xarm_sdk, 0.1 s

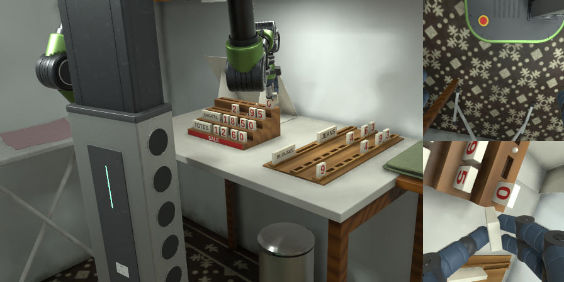R 559 -44 1040, 56 15 -81, 76 29 58, 5, tips 0 -11 144, 12 11 146, -12 12 146. L 92 221 773, 2 0 -100, -100 9 -3, 126, tips 0 75 145, 12 -74 147, -12 -74 147. Base. Camera -773 -784 1398, 75 58 -33, 59 -80 -7
right.set_servo_cartesian([558.6, -44.1, 1040.0, 144.6, 2.8, 108.8])
right.set_gripper_position(36)
right.move_thumb(0.0, -10.8, 144.1)
right.move_index(11.5, 11.3, 146.4)
right.move_middle(-11.5, 11.9, 146.3)
left.set_servo_cartesian([91.8, 221.2, 772.9, -178.6, -0.1, -95.4])
left.set_gripper_position(850)
left.move_thumb(0.0, 75.2, 145.4)
left.move_index(11.5, -74.1, 146.5)
left.move_middle(-11.5, -74.1, 146.5)
base.move(0.0, 0.0, 0.0)

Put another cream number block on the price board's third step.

right.set_servo_cartesian([564.1, 9.0, 1054.7, 144.7, -1.6, 97.3])
right.set_gripper_position(0)
right.move_thumb(0.0, 15.7, 128.5)
right.move_index(11.5, -13.6, 133.4)
right.move_middle(-11.5, -12.0, 133.4)
left.set_servo_cartesian([92.0, 221.1, 772.9, -178.5, -0.1, -95.4])
base.move(0.0, 0.2, 0.0)
